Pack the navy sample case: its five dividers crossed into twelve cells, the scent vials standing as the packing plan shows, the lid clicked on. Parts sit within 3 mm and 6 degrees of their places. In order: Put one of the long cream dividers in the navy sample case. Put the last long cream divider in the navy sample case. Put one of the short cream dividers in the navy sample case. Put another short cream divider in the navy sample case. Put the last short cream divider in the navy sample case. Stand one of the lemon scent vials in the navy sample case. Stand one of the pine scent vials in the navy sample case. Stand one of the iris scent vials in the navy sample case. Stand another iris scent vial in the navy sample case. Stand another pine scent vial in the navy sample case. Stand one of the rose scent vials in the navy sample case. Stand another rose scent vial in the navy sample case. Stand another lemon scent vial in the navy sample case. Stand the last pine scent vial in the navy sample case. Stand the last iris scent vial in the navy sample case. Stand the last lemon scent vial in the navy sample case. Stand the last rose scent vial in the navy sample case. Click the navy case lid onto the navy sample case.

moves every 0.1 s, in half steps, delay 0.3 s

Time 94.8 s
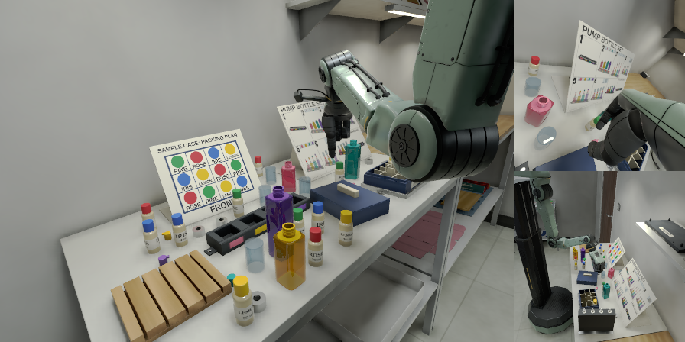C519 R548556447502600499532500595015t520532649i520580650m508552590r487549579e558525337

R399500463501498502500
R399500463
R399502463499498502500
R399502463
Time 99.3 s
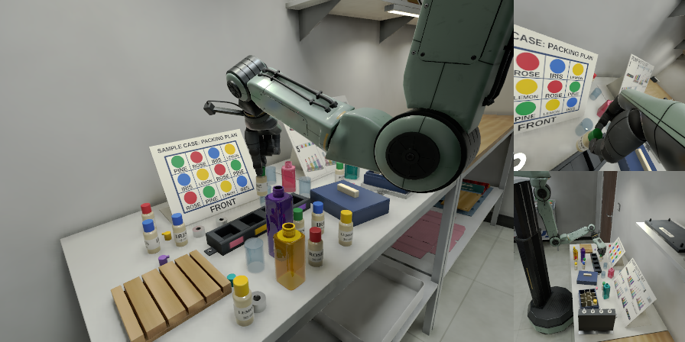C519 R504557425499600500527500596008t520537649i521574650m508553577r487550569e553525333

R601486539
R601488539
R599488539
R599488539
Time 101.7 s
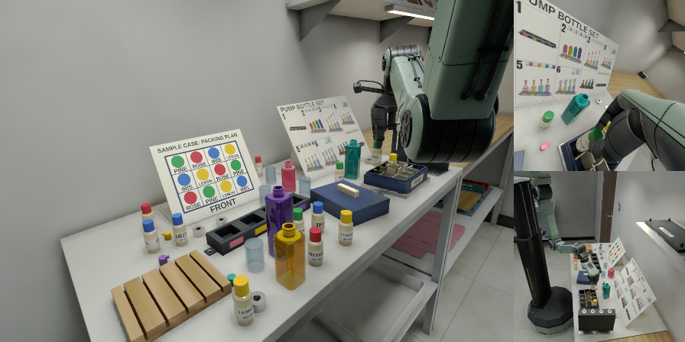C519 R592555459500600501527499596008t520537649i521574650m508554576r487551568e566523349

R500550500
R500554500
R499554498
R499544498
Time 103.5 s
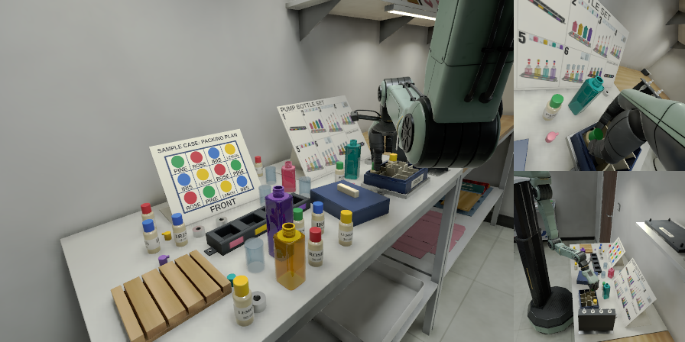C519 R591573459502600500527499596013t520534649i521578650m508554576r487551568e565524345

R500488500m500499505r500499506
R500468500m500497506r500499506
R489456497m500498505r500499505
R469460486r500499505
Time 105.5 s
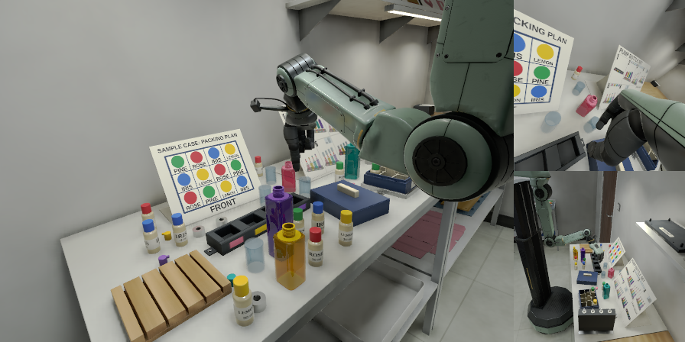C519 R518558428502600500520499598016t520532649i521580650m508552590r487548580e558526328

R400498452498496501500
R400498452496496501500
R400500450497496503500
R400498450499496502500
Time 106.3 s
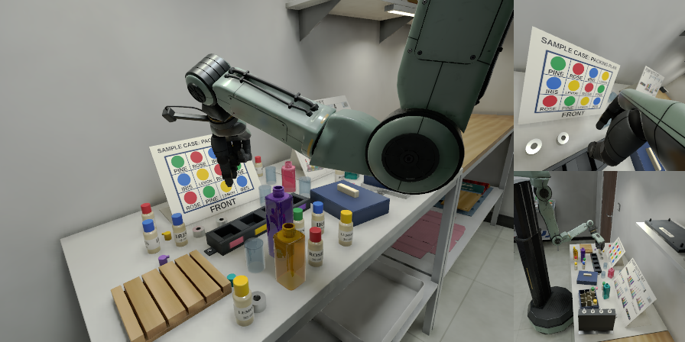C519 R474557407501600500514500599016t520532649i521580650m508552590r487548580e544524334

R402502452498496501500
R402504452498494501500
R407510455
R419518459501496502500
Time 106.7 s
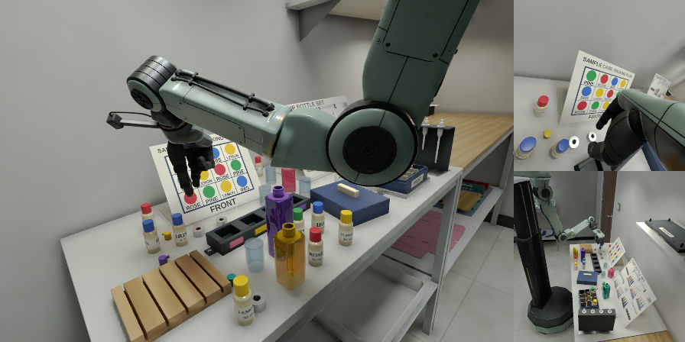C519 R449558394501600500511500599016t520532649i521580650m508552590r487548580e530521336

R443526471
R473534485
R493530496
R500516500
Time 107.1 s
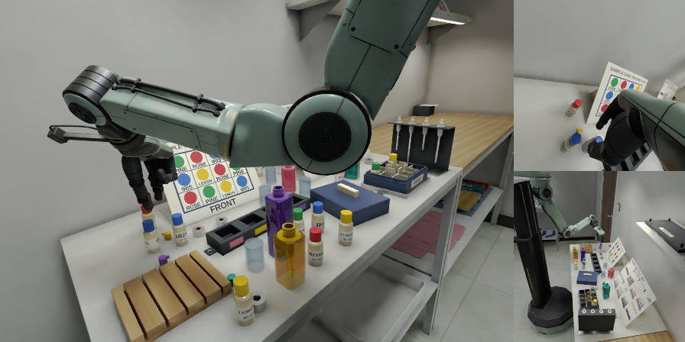C519 R435561387501600501509499600016t520532649i521580650m508552590r487548580e518516335

hold
hold
R493516506501500502500t500499500i499502500
R487532512t500497500i499503500
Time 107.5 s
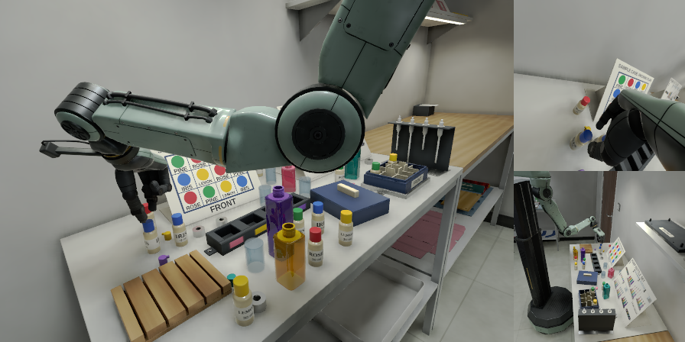C519 R433565386500600500509500600016t520532649i521580650m508552590r487548580e518516335

R488536510
R495532504
R500518500
hold
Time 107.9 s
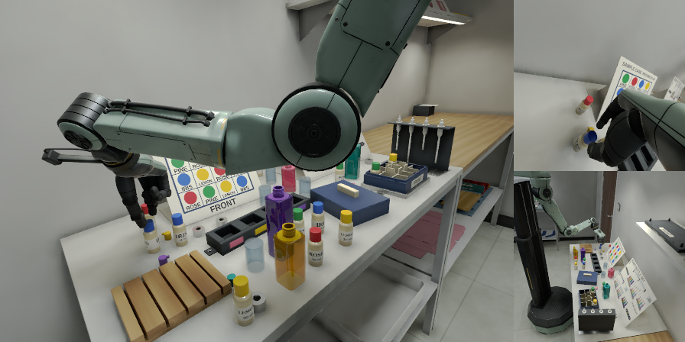C519 R431572388500600500509500600019t519529649i520582650m508552590r487548580e516515336

R502500499
hold
hold
hold
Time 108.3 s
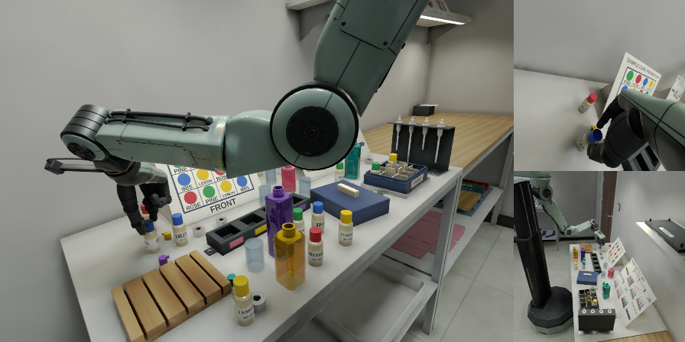C519 R431574388500600500509500600020t519529649i520583650m508552590r487548580e516515336

Rt500505500i500495500
Rt500506500i501494500
Rt500506500i501494500
Rt500505500i501494500
Rt500504500i500494500
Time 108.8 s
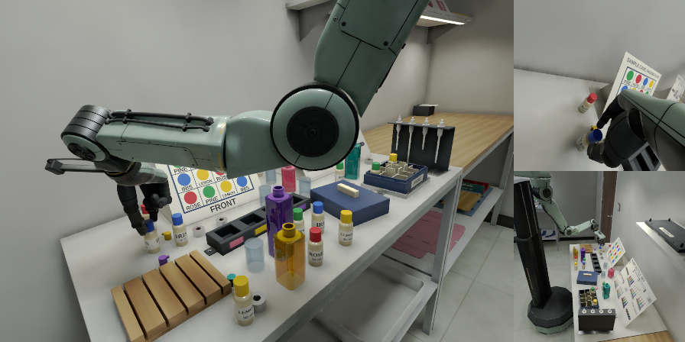C519 R431574388500600500509500600014t519532649i520579650m508552590r487548580e516515336

Rt500500499i500498500
Rt501505498i501494498m500500499r500500499
Rt501510497i502490496m500499496r500500496
Rt501514497i502488496
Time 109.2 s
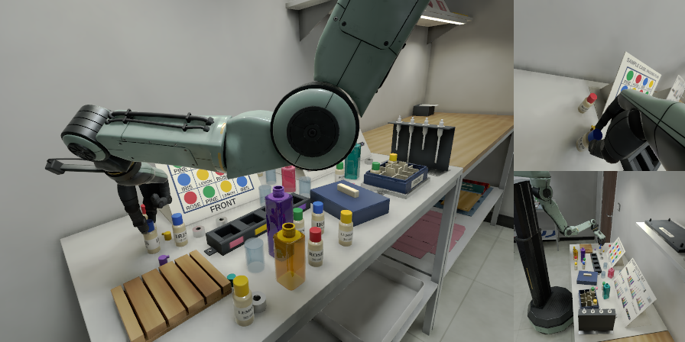C519 R431574388500600500509500600010t519535649i521575651m508552590r487548580e516515336

Rm500500496r500500496
R500488500m500500496r500500497
R500470500t501512497m500500496r500500497
R500454513m500500496r500501497
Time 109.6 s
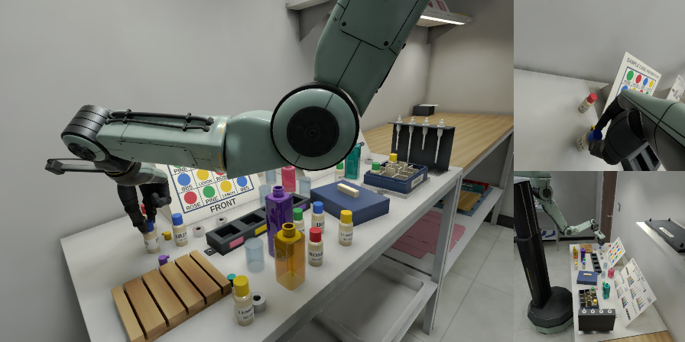C519 R431574388500600500509500600007t520536648i521573650m508552586r487549575e516515336

R502448535
R515450556501500502500m500500496r500501497
R534454571
R557464573m500501497r500501497
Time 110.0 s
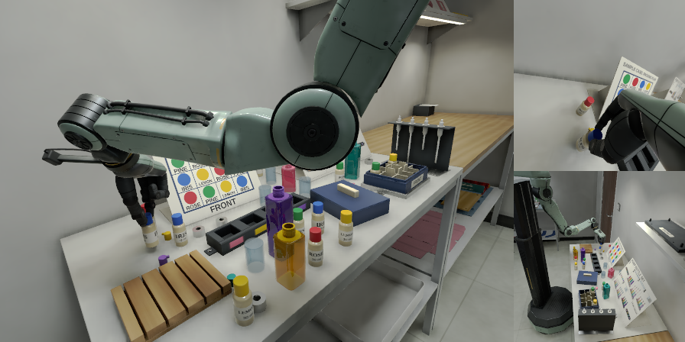C519 R431566390500600501509499600008t520536648i521574650m508552581r487549572e516515337

R575472563
R590482550
R595486540m500501498r500501499
R598488534
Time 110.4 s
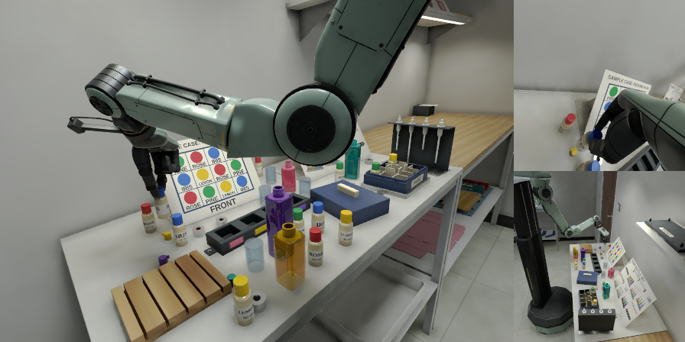C519 R443557407498600500509500600008t520536648i521574650m508553577r487550568e522517341

R600490533
R601492531
R600492529
R600492529
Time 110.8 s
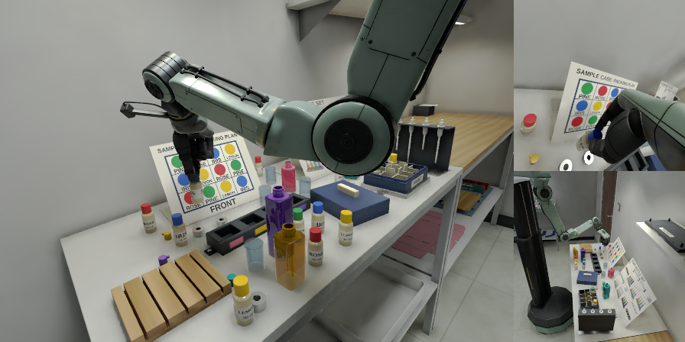C519 R464554415498600501509500600008t520536648i521574650m508554575r487551567e537522340

R600492529
R600492529
R600492529
R600490529
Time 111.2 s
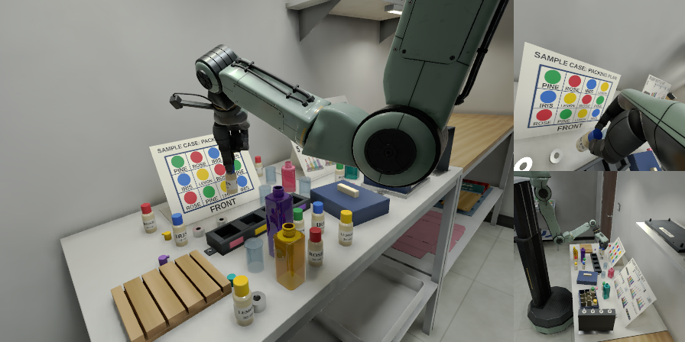C519 R484552421498600501509500600008t520536648i521574650m508554575r487551567e549525335

R600490527
R602492526
R602492528
R600494529499500498500
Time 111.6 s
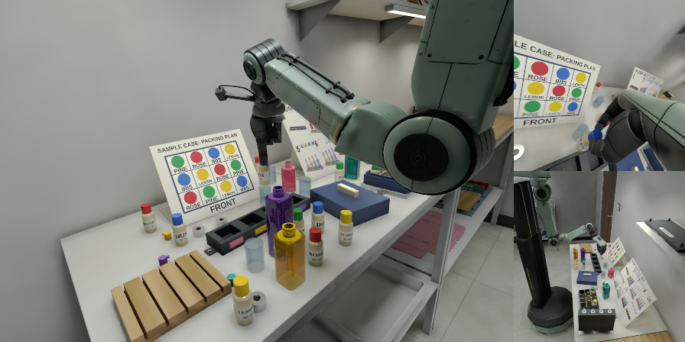C519 R506550427498600500509500600008t520536648i521574650m508554575r487551567e556526331

R600492529
R602492526
R602492526
R600492527
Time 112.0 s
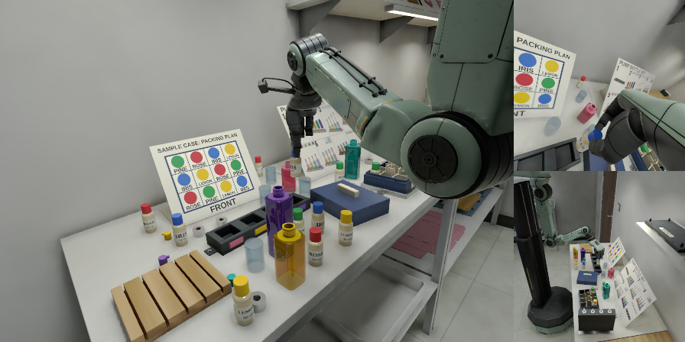C519 R529548433498600500508500600008t520536648i521574650m508554575r487551567e559526328

R600492527
R600492529
R602494528
R602494526
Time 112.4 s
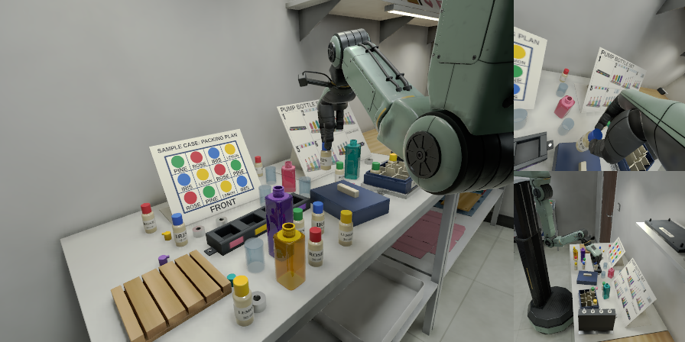C519 R551547439498600500508500600008t520536648i521574650m508554575r487551567e560526331

R602496526
R602500526501500498500
R600506527
R586512522
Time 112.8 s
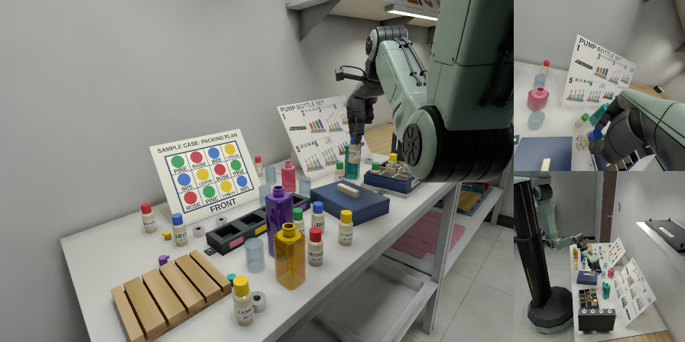C519 R574545445498600500508500600008t520536648i521574650m508554575r487551567e563525339

R565520516
R540532509
R516540504
R502534499
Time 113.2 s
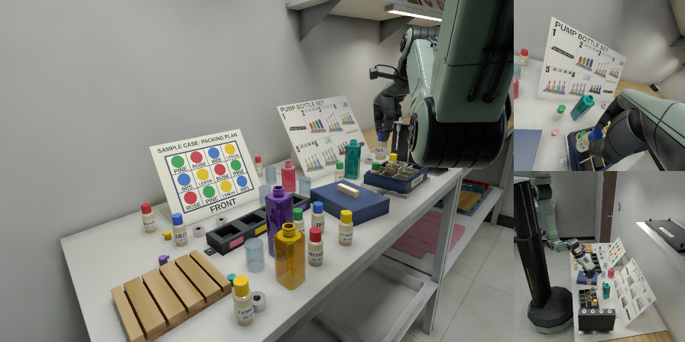C519 R595548451498600500508500600008t520536648i521574650m508554575r487551567e569523346

R498516499
R498502501499500498500
hold
R500500500
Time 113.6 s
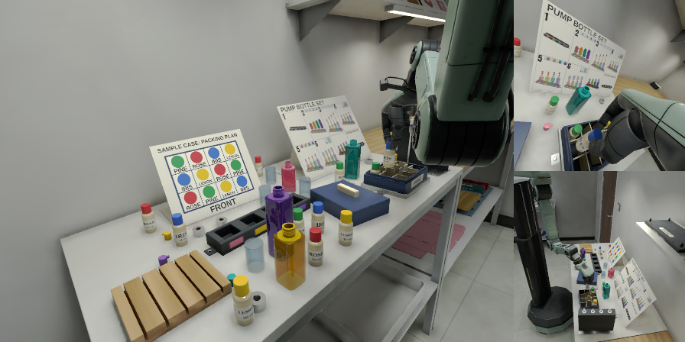C519 R598555451499600500508500600008t520536648i521574650m508554575r487551567e569523345

R499504498501500498500
R499512496503500495500
R499526496
R499542498
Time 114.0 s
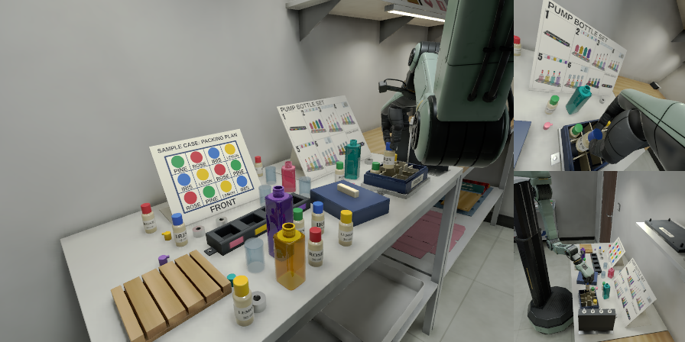C519 R598555452500600500508500600008t520536648i521574650m508554575r487551567e569523345

R500552500
R500558500
R500552500
R498538501
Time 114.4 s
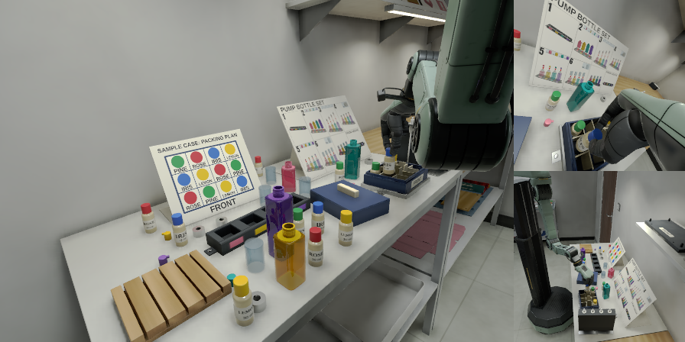C519 R598562451502600501508499600008t520536648i521574650m508554575r487551567e567524342

R500522500
R500510500
Rt502512497
hold
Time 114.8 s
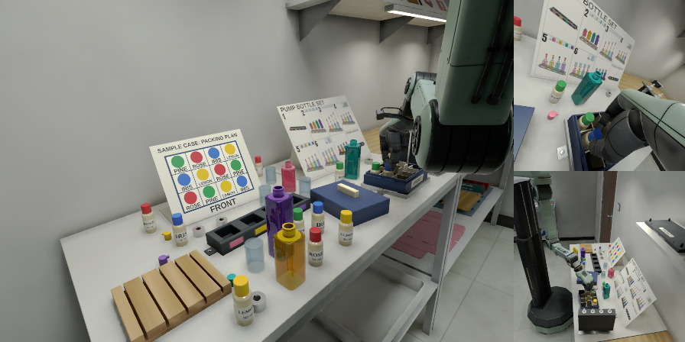C519 R598572451502600501508499600008t520536648i521574650m508554575r487551567e567524341

hold
Rt501506499i501494499
Rt499500500i500499500
Rt500499500i500501500
hold
Rt500499500i500501500
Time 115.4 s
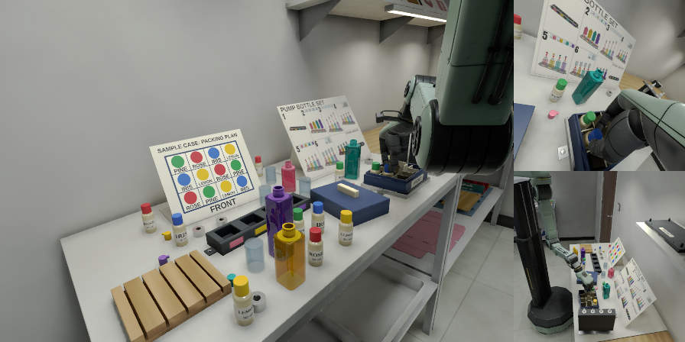C519 R598573451502600501508499600009t520536649i521574650m508554575r487551567e567524341

Ri500501500
Rt500497500i499504500
Rt500496500i499505500
R500500500t500498500i499505500
Rt501500500i499505500
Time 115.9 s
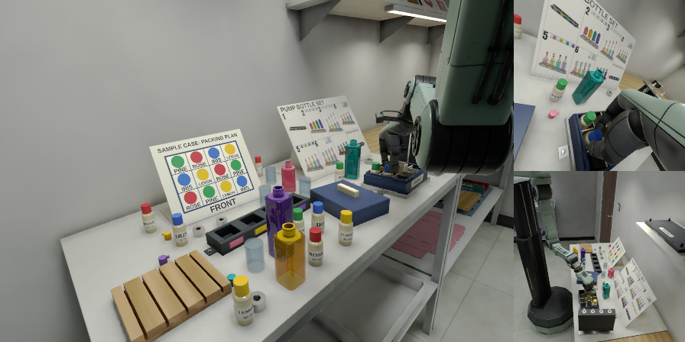C519 R598573451502600501508499600012t519534649i521575650m508554575r487551567e567524341

R500488500i499505500
R500468500
R489456497t500501500i500500501m500499506r500498505
R467454493m500498509r500497507
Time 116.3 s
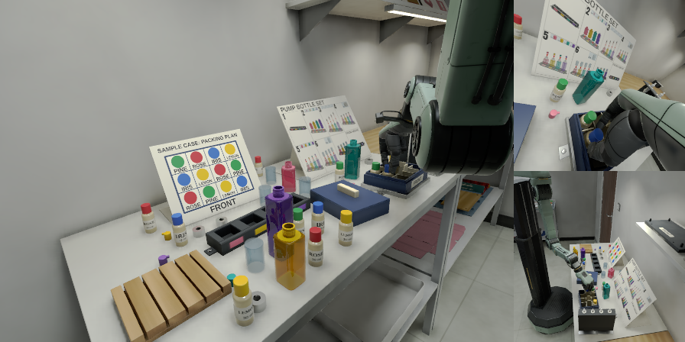C519 R598572451502600501508499600017t520532649i520580650m508554575r487551567e567524341

R437462485i500499500m500499510r500498509
R413470480498502499500m499501505r500499507
R399478476m499501504
R395484475496500501500r500500502
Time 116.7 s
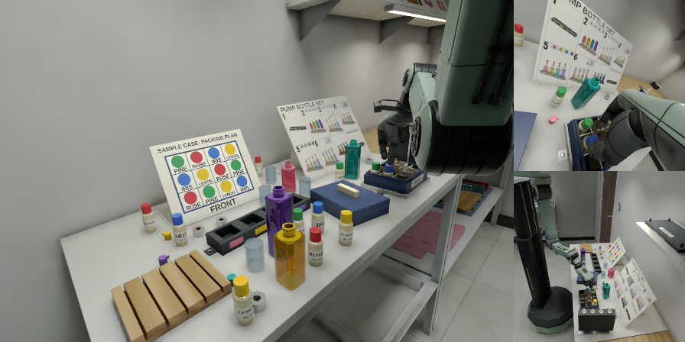C519 R591563449502600501508498600015t520532649i520581650m509552584r487549574e565525339

R393488476m500500503r500500501
R393490476496500501500r500500501
R395492475
R395492475m500500501
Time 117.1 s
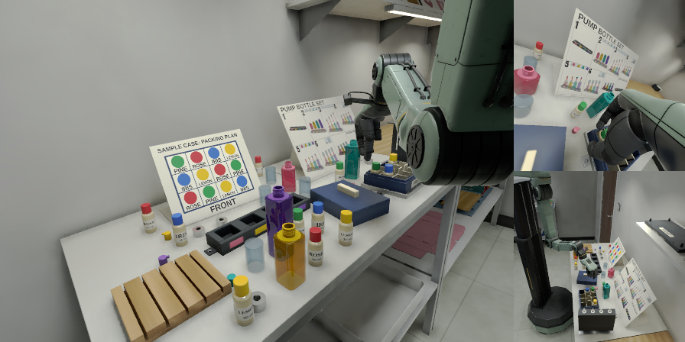C519 R571559444503600500509500600016t520532649i520581650m508552588r487548579e561526331

R394494473499500502500
R395496469497500503500
R396496466
R397496464
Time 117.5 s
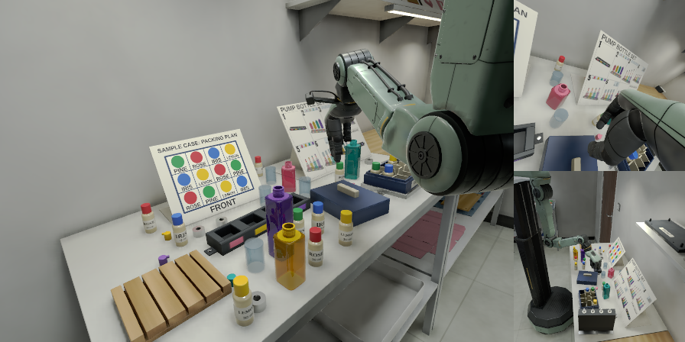C519 R547557439503600499510501600015t520532649i520581650m508552589r487548580e559526328

R398498459
R399500455
R400500452
R402500452
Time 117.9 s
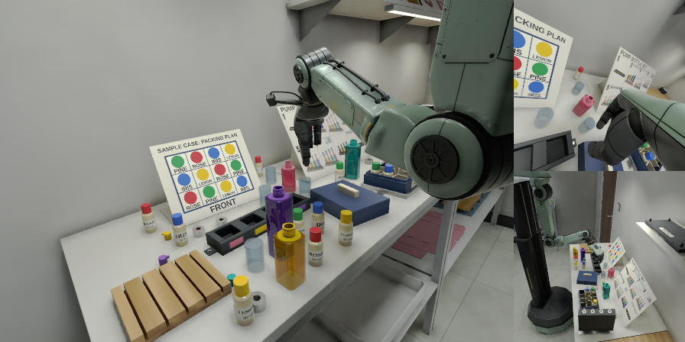C519 R524556431503600498510502599015t520532649i520581650m508552589r487548580e559526328

R402502452499500502500
R402502450
R402502450501498502500
R402502450
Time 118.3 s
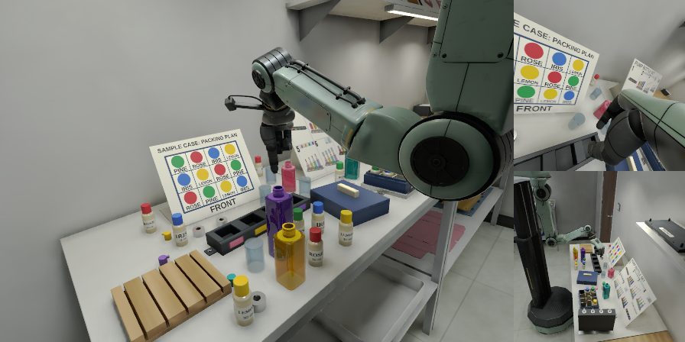C519 R502556420502600498510501599015t520532649i520581650m508552589r487548580e556526330

R402502450499498502500
R402502450
R402506450499500502500
R402508450501500502500
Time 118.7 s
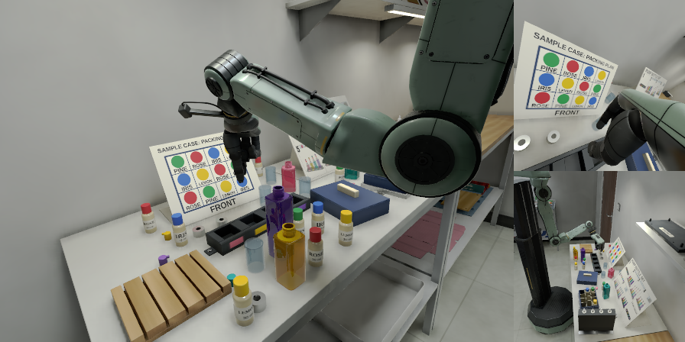C519 R480556409502600500510500600015t520532649i520581650m508552589r487548580e548525333

R409514452
R421520459499498502500
R443528471
R473534485
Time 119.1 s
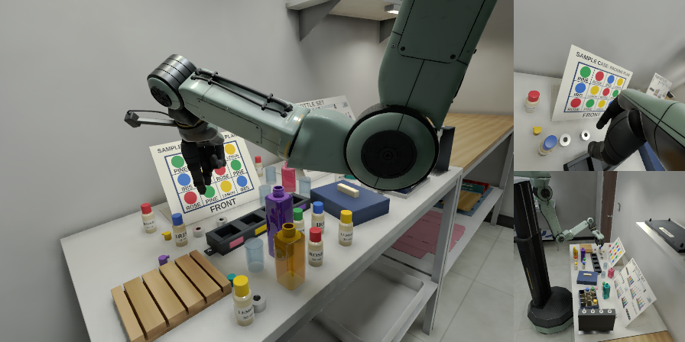C519 R459558397501600500510500600015t520532649i520581650m508552589r487548580e535522335

R493528496
R500514500501500502500
hold
hold
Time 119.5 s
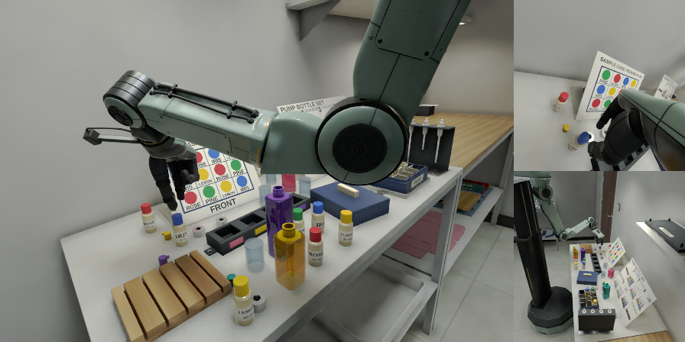C519 R448564392501600500509500600015t520532649i520581650m508552589r487548580e530521335

hold
R495516506t500497500i500502500
R490534509498500501500
R492538507
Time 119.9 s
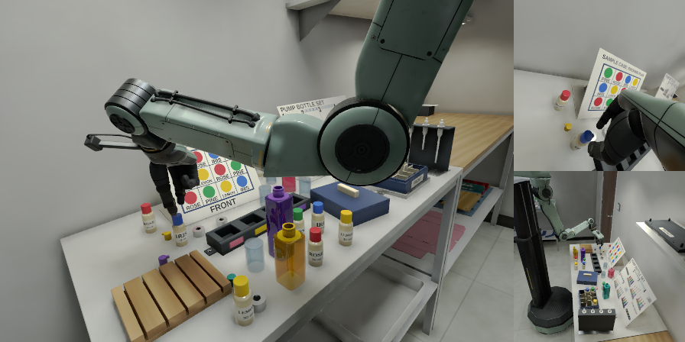C519 R448565392500600500509500600015t520532649i520581650m508552589r487548580e531521334

R497534503
R500520500
hold
hold
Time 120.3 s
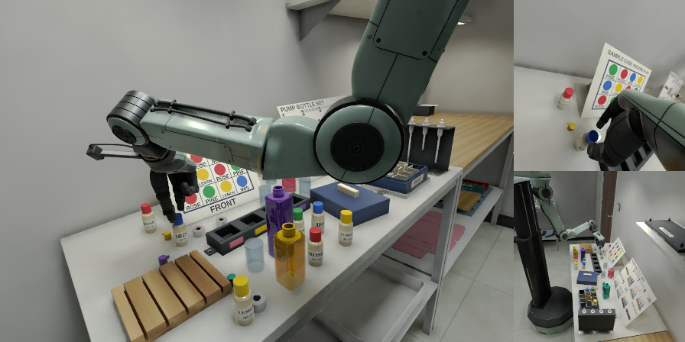C519 R447572393500600499509501600019t520530649i520583650m508552590r487548580e530521335

hold
Rt500503500i500499500
Rt500506500i500495500
hold
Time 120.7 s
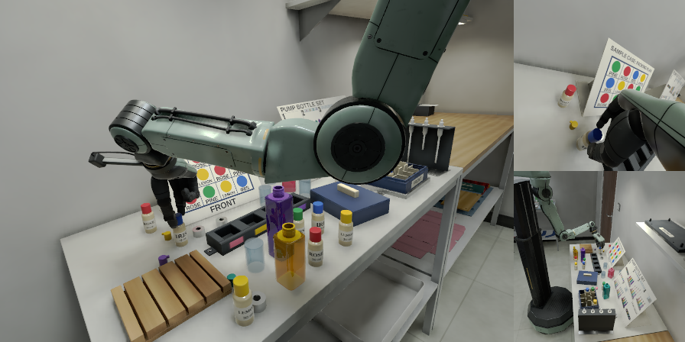C519 R447574393500600499509501600019t520530649i520583650m508552590r487548580e530521335

Rt500505500i500495500
Rt500504500i501495500
Rt500504500i501495500
Rt500501500i500499500
Rt500506498i500495498m500500499r500500499
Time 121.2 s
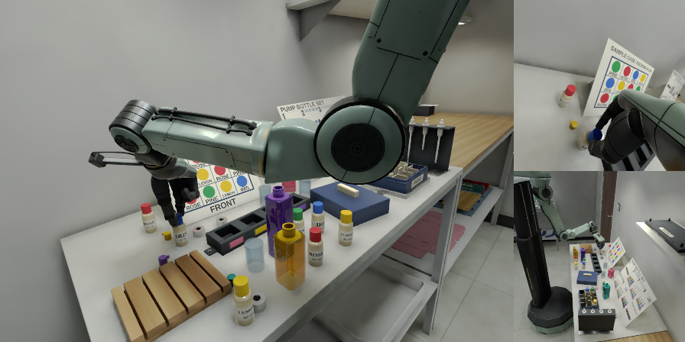C519 R447574393500600499509501600010t520536649i521577650m508552590r487548580e530521335

Rt501510497i501490497m500500496r500500496
Rt501513496i502488496
R500496500m500500496r500500496
R500480500i502488497m500500496r500500497
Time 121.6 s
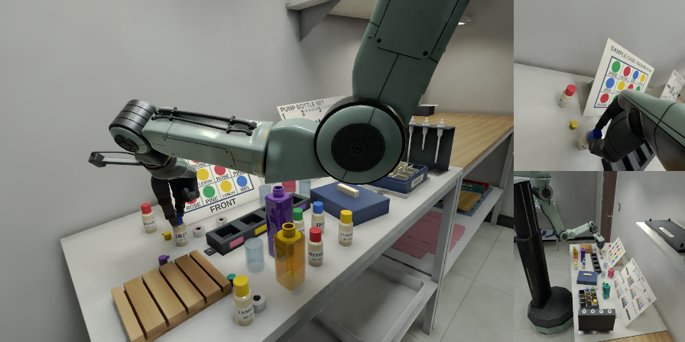C519 R447574393500600499509501600008t520538649i521575650m508553587r487548577e530521335

R503462503m500500496r500500497
R520456511m500500496r500501497
R544458520500502500500
R570464533m500500496r500501497
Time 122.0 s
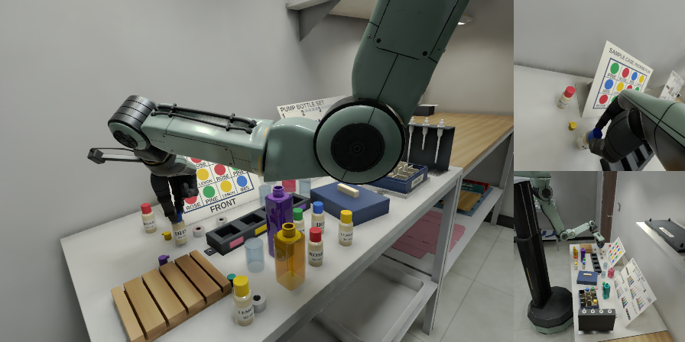C519 R447569393500600500509501600007t520538648i521575650m508553583r487548573e530521335

R588470543500502500500
R595478547499504498500m500500497r500501497
R595482547m500501498
R595486547502504499500
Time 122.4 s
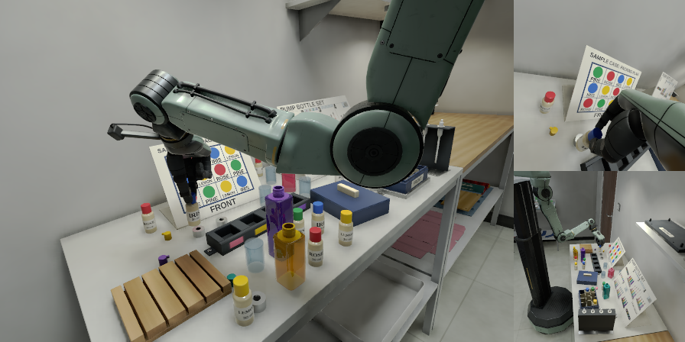C519 R461561400499600499510501599007t520538648i521575650m508553578r487550570e539523335

R595488547502504499500m500501499r500501499
R595488547501504498500
R597488546501504498500
R597488546500504500500
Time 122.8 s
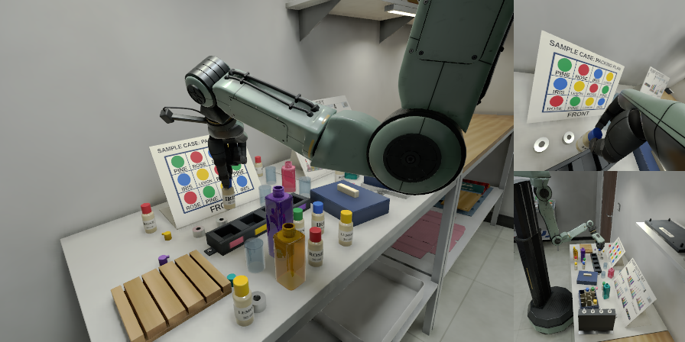C519 R485557412499600499513501599008t520538648i521575650m508554576r487551567e550525332

R598488548502504499500
R595488547501504498500
R595488547501504498500
R595488547502504499500
